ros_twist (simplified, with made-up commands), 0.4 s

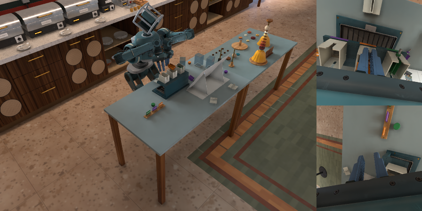R 450 -253 309, 46 -19 -87, -86 -34 -38, 22. L 340 -69 231, -1 -1 -100, 4 100 -1, 6. Base. Camera 1575 -1440 1362, -53 53 -66, 72 69 -2

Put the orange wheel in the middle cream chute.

right_twist: {linear: {x: 0.000, y: 0.000, z: 0.000}, angular: {x: 0.00, y: 0.00, z: 0.00}}
right_gripper: {position: 0.022}
left_twist: {linear: {x: 0.005, y: 0.002, z: -0.065}, angular: {x: 0.00, y: -0.02, z: 0.01}}
left_gripper: {position: 0.000}
cmd_vel: {linear: {x: 0.000, y: 0.000}, angular: {z: 0.000}}
